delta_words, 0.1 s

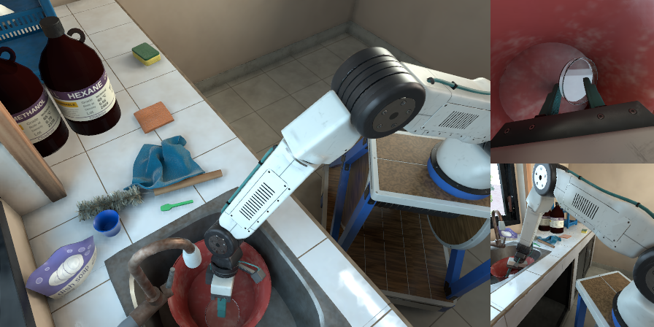R -50 899 243, -6 90 -43, -12 -43 -90, 42. Camera 1555, 0 79 61, 100 -1 0

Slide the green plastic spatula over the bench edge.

R right 1 down 1 away 6 tipaway 0
